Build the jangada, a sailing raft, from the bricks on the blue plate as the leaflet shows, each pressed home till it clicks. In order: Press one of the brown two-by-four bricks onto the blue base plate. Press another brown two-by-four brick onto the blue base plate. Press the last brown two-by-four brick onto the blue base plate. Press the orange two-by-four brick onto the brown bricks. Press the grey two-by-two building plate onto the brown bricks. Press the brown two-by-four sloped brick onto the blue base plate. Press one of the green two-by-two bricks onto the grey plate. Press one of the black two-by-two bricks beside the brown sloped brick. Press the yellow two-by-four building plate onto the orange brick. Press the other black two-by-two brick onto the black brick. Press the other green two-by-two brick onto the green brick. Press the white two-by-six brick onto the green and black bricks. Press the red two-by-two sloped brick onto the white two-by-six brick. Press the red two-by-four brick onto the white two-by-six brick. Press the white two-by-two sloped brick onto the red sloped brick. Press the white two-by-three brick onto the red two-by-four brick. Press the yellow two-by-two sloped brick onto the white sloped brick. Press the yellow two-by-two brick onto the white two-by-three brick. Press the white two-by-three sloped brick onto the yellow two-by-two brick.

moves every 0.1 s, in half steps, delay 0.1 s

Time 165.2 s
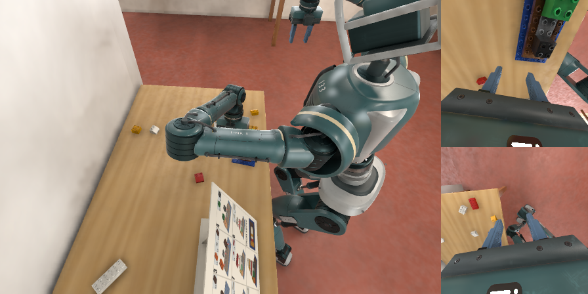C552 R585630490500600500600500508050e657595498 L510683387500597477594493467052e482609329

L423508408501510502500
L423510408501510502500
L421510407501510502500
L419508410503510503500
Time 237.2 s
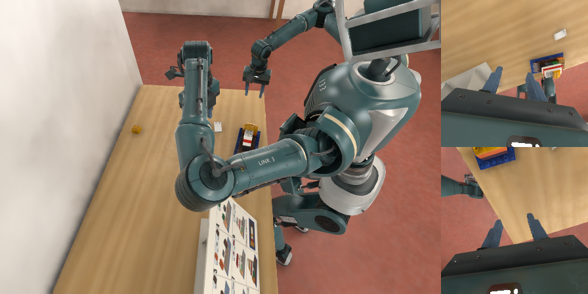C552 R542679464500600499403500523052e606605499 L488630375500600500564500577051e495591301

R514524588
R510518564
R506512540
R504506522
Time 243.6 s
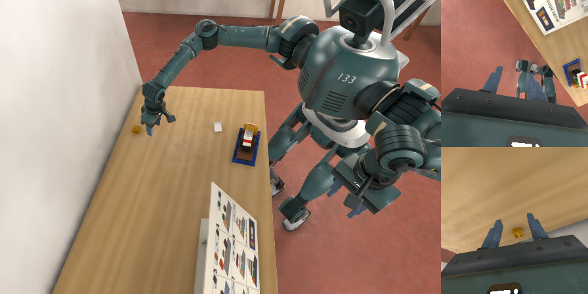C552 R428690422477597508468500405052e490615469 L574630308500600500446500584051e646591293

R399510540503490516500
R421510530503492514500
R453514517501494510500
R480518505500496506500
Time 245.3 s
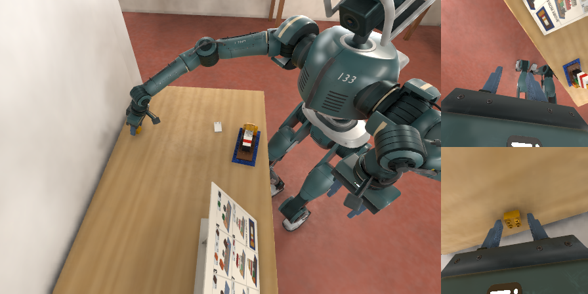C552 R411701429467594508475500403052e491624460 L574630308500600500446500584051e646591293

R500500500500500500460
R500500500500500500460
R501500502500500500461
hold
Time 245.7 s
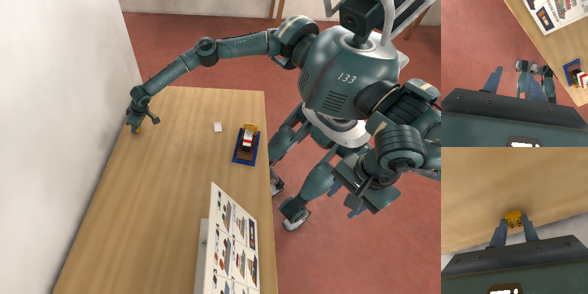C552 R411701429467594508475500403031e491624460 L574630308500600500446500584051e646591293

hold
R499492498
R499480498
R506468500500502500500
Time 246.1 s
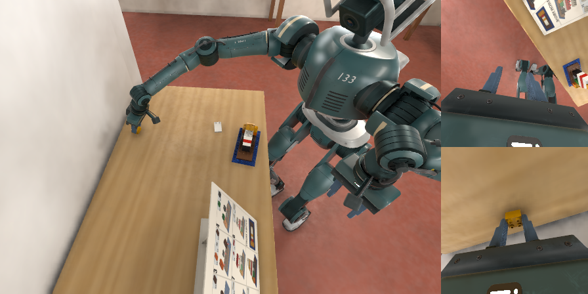C552 R411700429467594508475500403030e491624460 L574630308500600500446500584051e646591293

R520458497500508500500
R545454490500516500500
R575458484502528499500
R597464481501536497500e502454535 Le500500500
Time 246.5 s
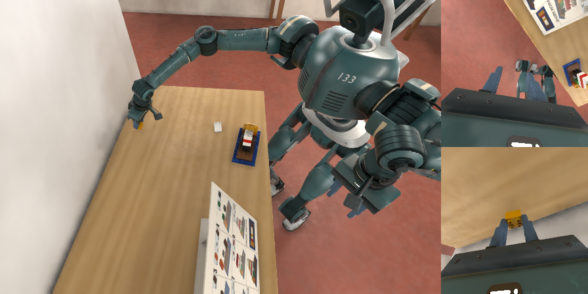C552 R418691428467594511467500406030e490617467 L574630308500600500446500584051e646591293

R610466476499540498500e502458525
R614468475499544498500e504468518
R616470474501544497500e503472503
R616472474501544497500
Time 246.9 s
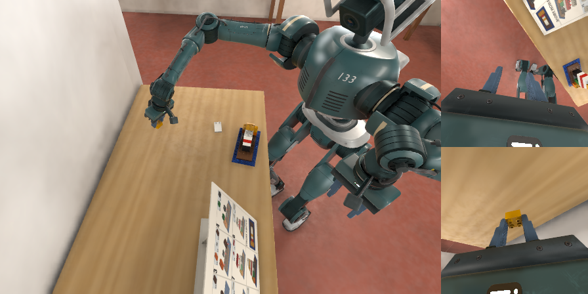C552 R445683422473594521437499422030e491607474 L574630308500600500446500584051e646591293

R615470472501544497500
R615468472499544498500
R618470473499542498500
R617470471501542497500
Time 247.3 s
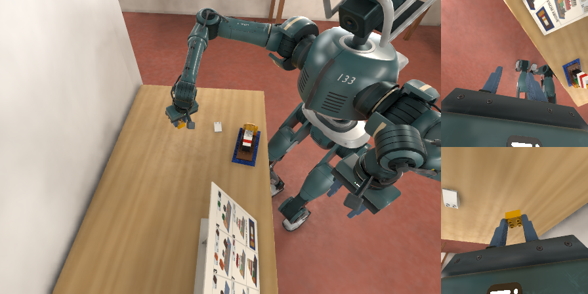C552 R470676416481594528416499446030e491603471 L574630308500600500446500584051e646591293

R616470469501544497500
R617470471501544497500e499480462
R617468471499544498500
R618468469499544498500
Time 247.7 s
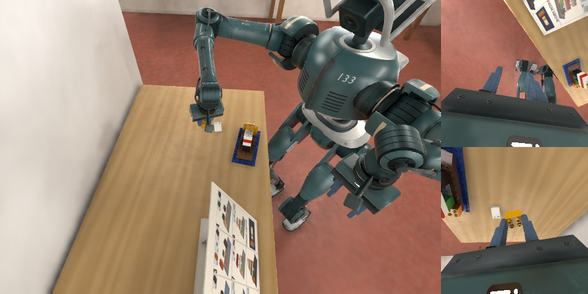C552 R491669410489594533404499472030e491601466 L574630308500600500446500584051e646591293

R618470469501542496500
R615472470501542496500
R611474471499540498500e509480448
R599480474499536498500
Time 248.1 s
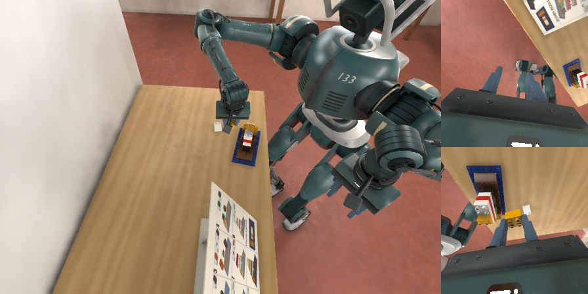C552 R516663404501594534400499504030e492598456 L574630308500600500446500584051e646591293

R581488478499530498500
R554500485499520498500
R525510491499510498500
R507514495
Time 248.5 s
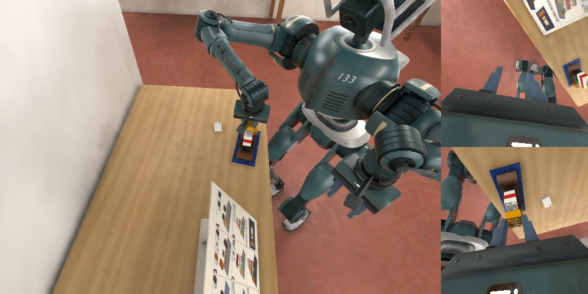C552 R531661400507594533402499522030e494595447 L574630308500600500446500584051e646591293

R501510497
R502506499
hold
hold
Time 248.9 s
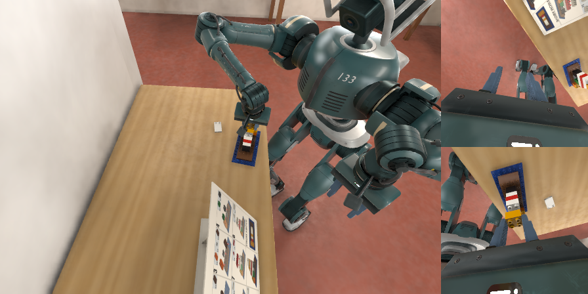C552 R531663399508594533403500523030e493596447 L574630308500600500446500584051e646591293

hold
R500490500
R496484501
R480500503
R462526505
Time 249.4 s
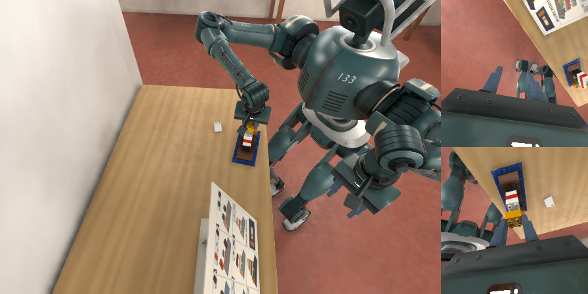C552 R531661400507594533403500523030e493596447 L574630308500600500446500584051e646591293

R442552510
R428566513e490532527
R422574513e493532522
R422578513
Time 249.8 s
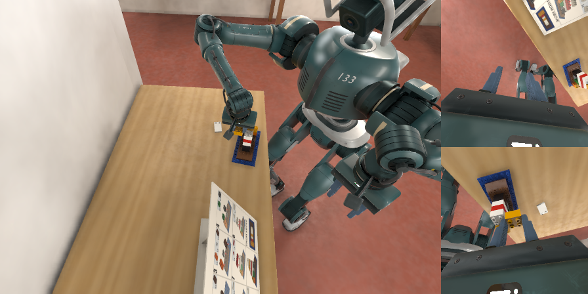C552 R517673402508594534403500523030e491603453 L574630308500600500446500584051e646591293

R424578514
R428574513
R442564510
R458554506
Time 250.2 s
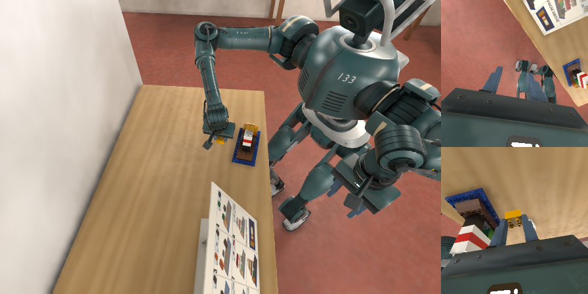C552 R503688405508594534403500523030e490610456 L574630308500600500446500584051e646591293

R478540504
R494526500
R500512500
R500502500501500502500
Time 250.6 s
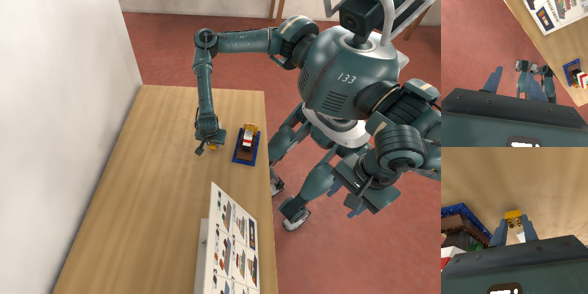C552 R497698406508594534403500522030e490615456 L574630308500600500446500584051e646591293

R500500500
hold
hold
R500504500
R500510500
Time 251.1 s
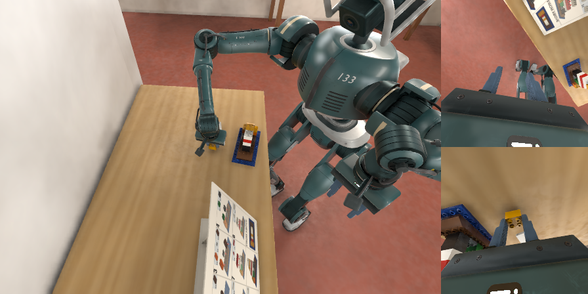C552 R497698406507594534403499522030e490615456 L574630308500600500446500584051e646591293

R500512500
R500512500
R500510500e501502496
R500510500e501500496
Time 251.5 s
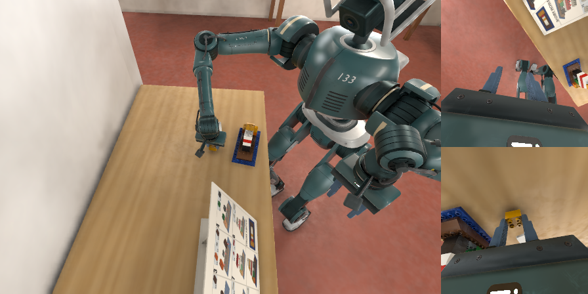C552 R497700406507594534403499523030e490616455 L574630308500600500446500584051e646591293

R499512498e501502496
R500500500e500504500
hold
R500500500
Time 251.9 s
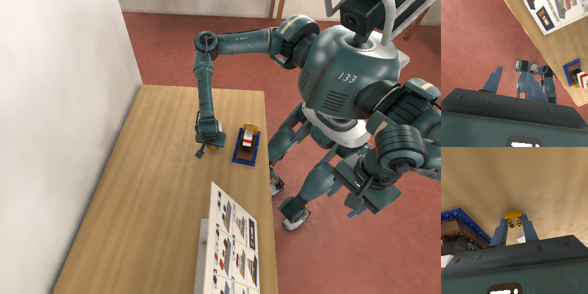C552 R497700406507594534403499523030e490616455 L574630308500600500446500584051e646590293

hold
hold
hold
R500500500500500500522
hold
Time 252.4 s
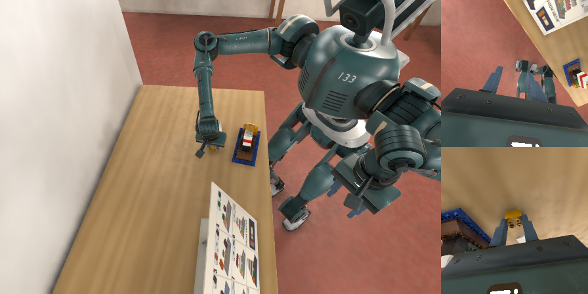C552 R497701406507594534403499523030e490616455 L574630308500600500446500584051e646590293

hold
hold
hold
hold
R500494500
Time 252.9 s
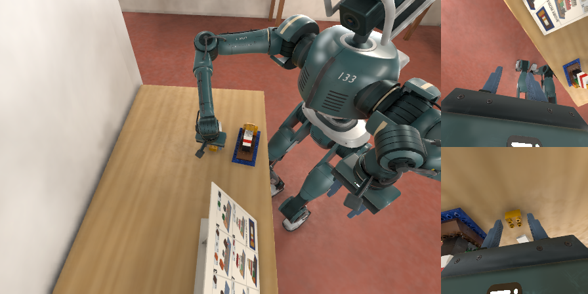C552 R497701406507594534403499523052e490616455 L574630308500600500446500584051e646590293

R500480500
R500466500494500500500
R500458500482500504500
R501466502470500506500
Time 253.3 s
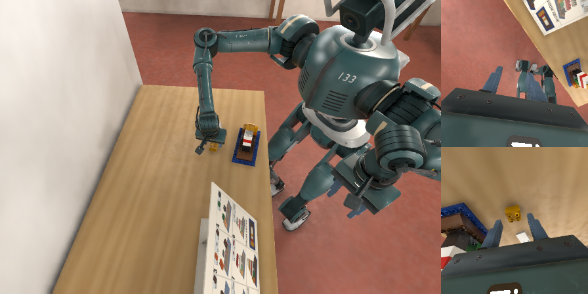C552 R497694406506596528403499522052e490613460 L574630308500600500446500584051e646590293

R499484503456500507500
R501502502456500507500
R500514500472500506500
R502516499
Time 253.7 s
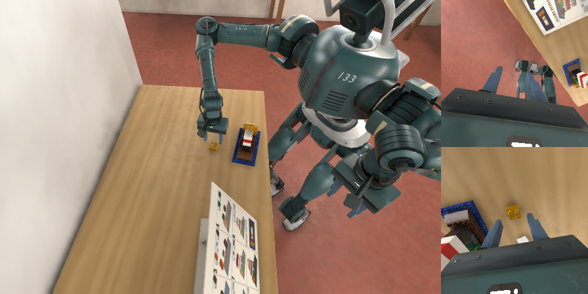C552 R497693406501600502403500523052e491613474 L574630309500600500446500584051e646590293

R502510499
hold
hold
R499516498
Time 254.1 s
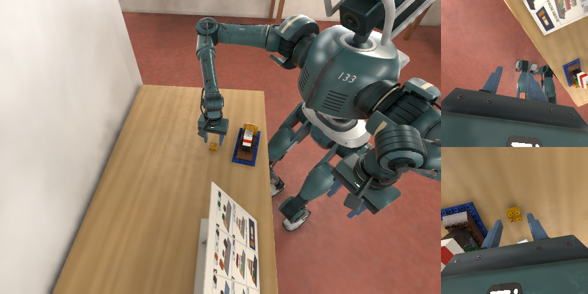C552 R497695406500600500403500523052e491614476 L574630308500600500446500584051e646590293

R499532498e498508488
R499536498500498500500
R497528499
R500518500
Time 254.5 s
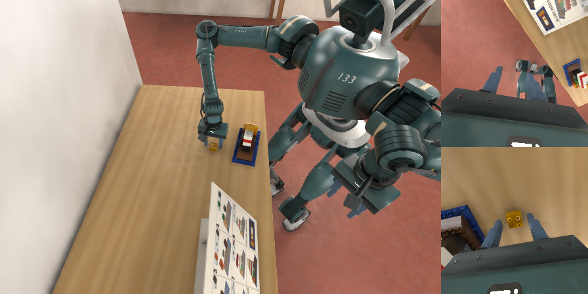C552 R497701406500600500402500522052e491616474 L574630308500600500446500584051e646591293

hold
L500500500
hold
R500500500500500500460
R500500500500500500460
R500500500500500500460
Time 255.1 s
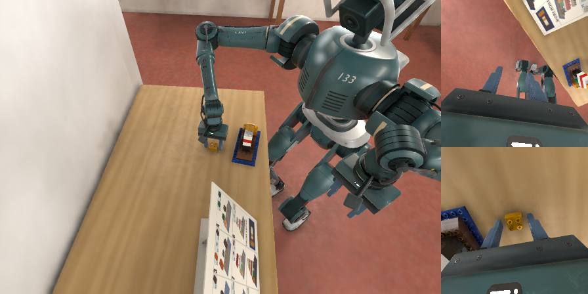C552 R497702406500600500402500522046e491617474 L574630308500600500446500584051e646591293

R500500500500500500460
R500500500500500500467
hold
R500498500
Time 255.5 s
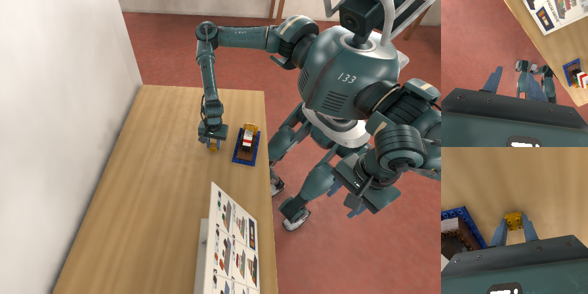C552 R497702406500600500402500522030e491617474 L574630308500600500446500584051e646591293

R500486500
R500470500
R504444501
R510420499
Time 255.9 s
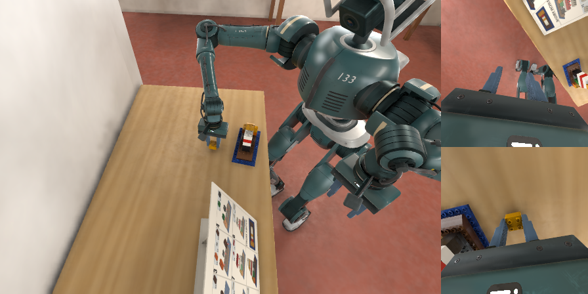C552 R497697406500600500402500522030e491615475 L574630308500600500446500584051e646591293

R525404498e503454509
R544398493e503452501
R566406489e502452489
R585422487
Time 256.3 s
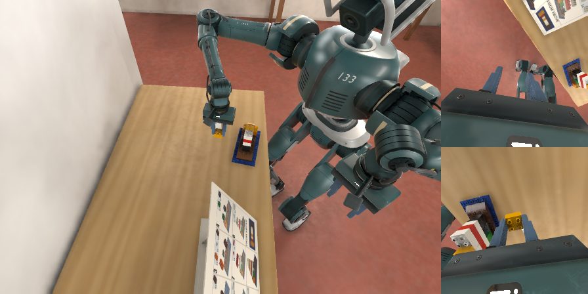C552 R507674404500600500402500522030e492604476 L574630308500600500446500584051e646590293

R595440486
R598452484
R586468486
R566482489
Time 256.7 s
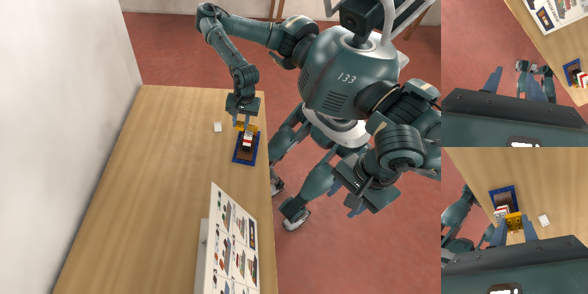C552 R525663401500600500402500522030e492598469 L574630308500600500446500584051e646591293

R538500493
R514510497
R502512499
R500508500
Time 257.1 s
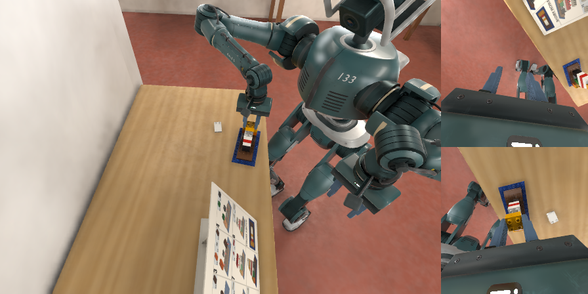C552 R531663400500600500402500522030e492597463 L574630308500600500446500584051e646591293

hold
hold
hold
R499510498501502502500
R497520499
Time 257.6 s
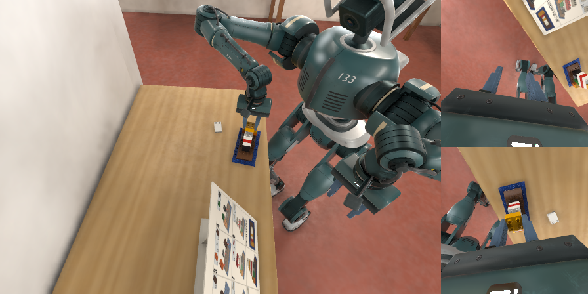C552 R531664400500600500402500522030e492598462 L574630308500600500446500584051e646591293

R498522501
R499518503
R501514504
R501512502
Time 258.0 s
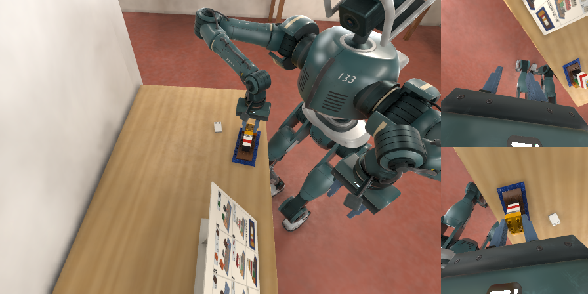C552 R531669400500600500403500523030e491600462 L574630308500600500446500584051e646591293

R500510500
R500508500
hold
R500502500
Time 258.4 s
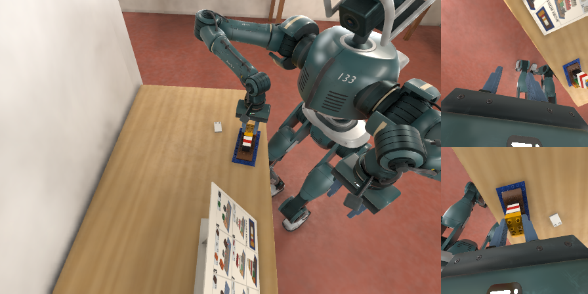C552 R531671400500600500403499523030e491601461 L574630308500600500446500584051e646591293

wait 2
R500508500
R500514500
R500516500499502498500
R500514500
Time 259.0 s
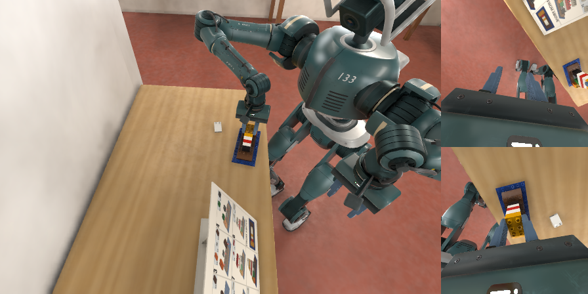C552 R531671400500600500403499523030e491601461 L574630309500600500446500584051e646591293

R500514500500500500500
R500514500501500502500e501498491
R500508500
R500502500500500500500
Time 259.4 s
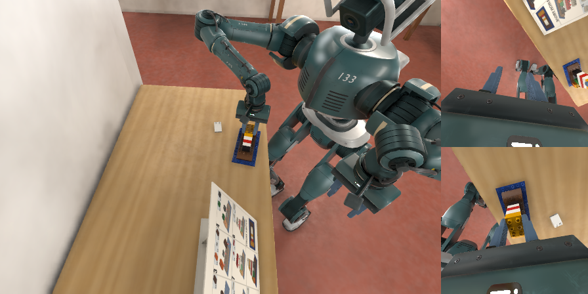C552 R531671400499600500403499523030e491601461 L574630309500600500446500584051e646591293

R501500502
hold
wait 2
R500500500500500500522
hold
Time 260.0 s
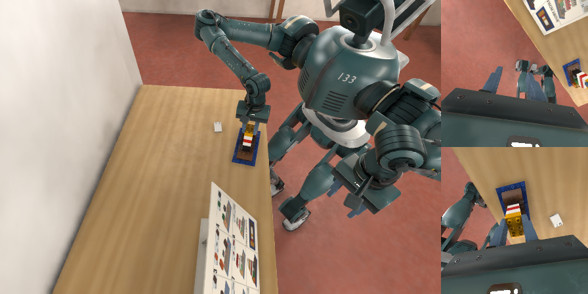C552 R531671400500600500403500523030e491600461 L574630308500600500446500584051e646591293

hold
hold
hold
hold
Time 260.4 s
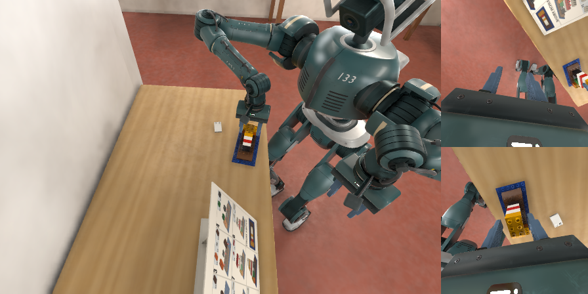C552 R532671400500600500403500523052e491600461 L574630308500600500446500584051e646591293

R500498500
R500488500
R498474501
R493462509500498500500
R483458519500494500500
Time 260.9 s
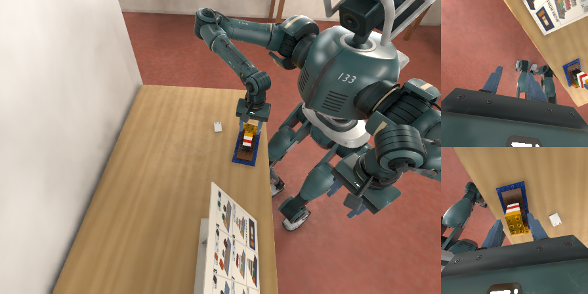C552 R531669401500600500403499523052e491599462 L574630308500600500446500584051e646591293

R462476543500488500500
R444500562500484500500
R432520577499480498500
R427534583501478497500e531534616
